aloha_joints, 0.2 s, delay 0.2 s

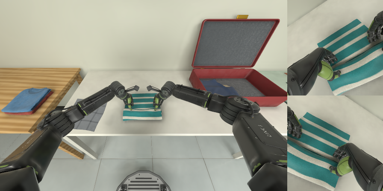R joints 71 26 -90 75 66 -59 59, 556 -83 39, -32 20 -93, 95 0 -33, 35, tips 15 22 124, 21 72 125, 4 72 125, -12 72 122, -28 74 109. L joints 57 25 -65 76 53 -71 50, 556 89 42, -31 -20 -93, -95 1 32, 35, tips 15 -22 124, 21 -72 125, 4 -71 125, -13 -73 121, -28 -74 109. Torso joints 416. Base. Head 0 46. Camera 105 0 626, 69 0 -72, 0 -100 0
[0.995, 0.434, -1.141, 1.327, 0.917, -1.234, 0.877, 0.36, 0.015, -0.022, 0.124, 0.021, -0.072, 0.125, 0.004, -0.071, 0.125, -0.013, -0.073, 0.121, -0.028, -0.074, 0.109, 1.240, 0.462, -1.564, 1.311, 1.150, -1.034, 1.037, 0.36, 0.015, 0.022, 0.124, 0.021, 0.072, 0.125, 0.004, 0.072, 0.125, -0.012, 0.072, 0.122, -0.028, 0.074, 0.109, 0.416, 0.000, 0.000, 0.000, 0.001, 0.801]

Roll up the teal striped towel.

[0.960, 0.529, -1.146, 1.577, 0.720, -1.195, 1.032, 0.46, 0.015, -0.018, 0.124, 0.021, -0.077, 0.125, 0.004, -0.076, 0.125, -0.013, -0.077, 0.121, -0.028, -0.079, 0.110, 1.255, 0.572, -1.587, 1.577, 0.871, -0.996, 1.281, 0.45, 0.015, 0.018, 0.124, 0.021, 0.077, 0.126, 0.004, 0.077, 0.125, -0.012, 0.077, 0.122, -0.028, 0.079, 0.109, 0.415, 0.000, 0.000, 0.000, 0.001, 0.799]
